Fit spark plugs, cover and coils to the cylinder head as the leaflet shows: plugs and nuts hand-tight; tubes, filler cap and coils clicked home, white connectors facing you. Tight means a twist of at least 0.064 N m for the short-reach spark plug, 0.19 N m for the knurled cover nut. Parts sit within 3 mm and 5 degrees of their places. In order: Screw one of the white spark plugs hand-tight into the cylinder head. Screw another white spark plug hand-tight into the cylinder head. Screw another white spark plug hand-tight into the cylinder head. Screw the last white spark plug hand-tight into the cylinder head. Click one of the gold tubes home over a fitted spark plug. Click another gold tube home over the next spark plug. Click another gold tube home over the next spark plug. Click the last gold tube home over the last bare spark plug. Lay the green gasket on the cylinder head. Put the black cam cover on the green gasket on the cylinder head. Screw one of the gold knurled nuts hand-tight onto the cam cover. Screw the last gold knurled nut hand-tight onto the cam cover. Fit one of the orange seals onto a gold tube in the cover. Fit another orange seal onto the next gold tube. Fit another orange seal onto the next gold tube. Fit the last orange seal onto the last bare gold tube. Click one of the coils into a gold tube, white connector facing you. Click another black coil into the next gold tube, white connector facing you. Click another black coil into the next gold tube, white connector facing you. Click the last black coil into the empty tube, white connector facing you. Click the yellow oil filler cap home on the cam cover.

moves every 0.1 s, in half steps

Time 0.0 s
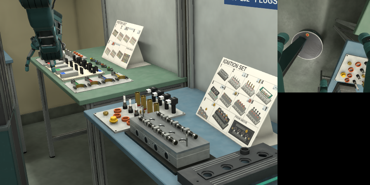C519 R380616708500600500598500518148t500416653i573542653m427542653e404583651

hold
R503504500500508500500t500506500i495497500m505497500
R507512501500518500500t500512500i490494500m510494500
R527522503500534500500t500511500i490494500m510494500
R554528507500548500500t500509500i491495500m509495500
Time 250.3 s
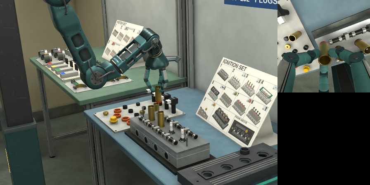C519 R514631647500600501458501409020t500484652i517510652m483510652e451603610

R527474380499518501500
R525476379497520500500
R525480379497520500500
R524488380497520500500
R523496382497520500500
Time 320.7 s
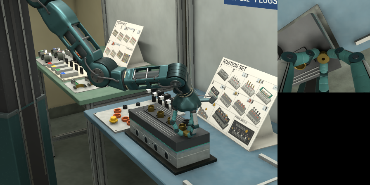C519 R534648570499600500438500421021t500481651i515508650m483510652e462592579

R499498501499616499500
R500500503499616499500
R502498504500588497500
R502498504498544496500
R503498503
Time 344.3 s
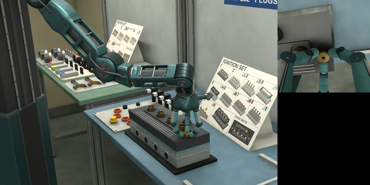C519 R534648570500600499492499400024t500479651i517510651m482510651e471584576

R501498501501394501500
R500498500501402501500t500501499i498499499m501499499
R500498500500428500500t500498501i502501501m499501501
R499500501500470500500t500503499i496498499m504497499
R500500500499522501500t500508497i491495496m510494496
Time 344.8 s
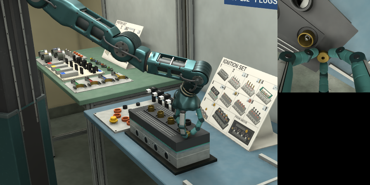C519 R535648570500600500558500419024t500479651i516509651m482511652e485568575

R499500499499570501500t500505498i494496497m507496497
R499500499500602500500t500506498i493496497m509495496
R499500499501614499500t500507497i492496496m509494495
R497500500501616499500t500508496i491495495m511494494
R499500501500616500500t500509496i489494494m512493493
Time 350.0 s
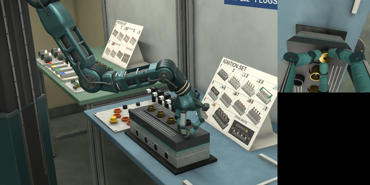C519 R535648570500600500401500490019t500486650i516509651m483510651e454598586

hold
Rt500520488i470484478m531483478
R499500501500500500500i470484478m531483477
Ri470484478m531484477
Rt500519489i470485479m531484478
Ri470485479m531484478
Rt500518489i471485479m530485479
R497498500500498500500t500509496i485492492m516492492
R496500502500494500500t500499500i499500500m501500500
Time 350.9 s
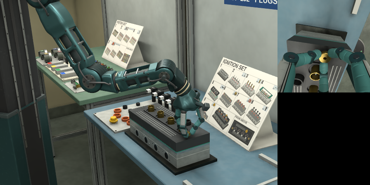C519 R535648570500600500401500488020t500485651i516509651m482510651e454598586

R494500503500472500500i501500500m499500500
R493500502500440500500t500499500
R497502500500416500500t500501499i500500499
R499502499500406500500
R500500500501406501500
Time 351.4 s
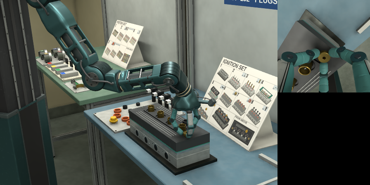C519 R534648570500600499426500432024t500482651i518510651m482511651e458595582

R500498500501408501500t500499501i503502502m497502502
R500498500500432500500t500508497i490494496m511494496
Rt500517491i477487487m523487486
R499498499500498500500t500524486i470483479m530482478
R499498499501506501500t500520488i475485483m526485482
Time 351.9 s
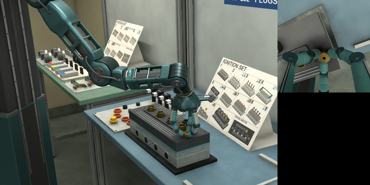C519 R534648570500600500456500410019t500483651i516509650m484509650e465590578

R499498499500528500500t500522487i473484480m528484480
R500498500500562500500
R499498499500586500500
R499498499500594500500
R499498499499594499500
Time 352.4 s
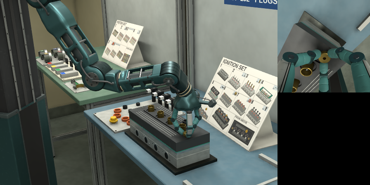C519 R535648570499600500412499453019t500485650i516509650m483510651e458595582

R496498499499594499500t500520489i474485482m528484481
R497498500500570497500t500510495i487492493m514492493
Rt500501500i499500500m500500501
R494500500499504501500t500499500i500500499m499501500
R496502502499494501500
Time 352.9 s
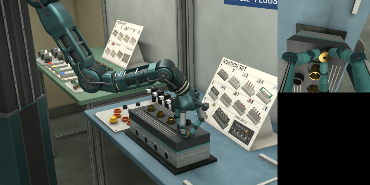C519 R535648570500600500401500488023t500482651i518510651m482511652e454598586

R497502500499476501500i499499499
R497502500500448500500t500498501i503502502m498501501
R497500500500448500500t500507497i490494496m511494495
Rt500518491i478487487m523487486
R500498500501498501500t500525486i470483479m530483479
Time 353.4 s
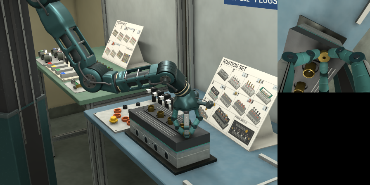C519 R534648570500600500408500460019t500483651i516509650m484509650e455597584

R500498500500506500500t500518491i479488487m521488487
R500498500500516500500t500516492i481489489m519489489
R500498500500528500500
R500498500500538500500t500517491i480488487m520488487
R500498500500540500500t500520489i477486484m524486484
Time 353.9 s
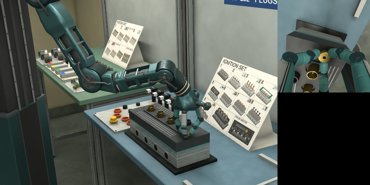C519 R534648570500600500402500481020t500483651i516510651m484509650e454597585

R500498500500530500500t500522487i474484481m527484481
R499498499500516500500t500522487i471483479m528484480
R496498499
hold
Rt500519489i472484480m527484481
Rt500510495i485491492m514492492
R496496499t500499500i499500500m501500500
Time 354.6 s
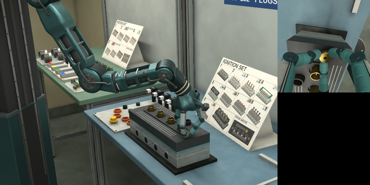C519 R535648570500600500400500490020t500485650i517510651m483510651e454598586

R496494499i501500500m499500500
Rt500499500i501501500m499500500
R497498500t500499499i501501499m499501499
hold
Rt500500499i501501500
R500486500500498500500i500500501
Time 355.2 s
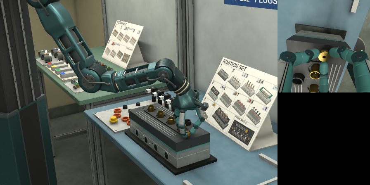C519 R534647570500600500400500491026t500481650i519511651m481511650e454598586

R499464501500496500500
R502458504499476501500t500494501i503502501m497502501
R503470508496446504500t500493502i504502501m496503502
R506484514495422509500t500493502i504502501m496503502
R509488522495414509500t500496501i503502500m497502501
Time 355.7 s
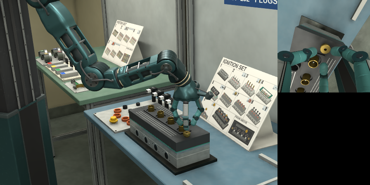C519 R535640572498600497409496458035t500474652i523513652m478513652e458595584

R514488535497410509500i502501500
R516490548499410507500
R518492557497410506500t500499500
R518494566497410506500
R519498570497410506500
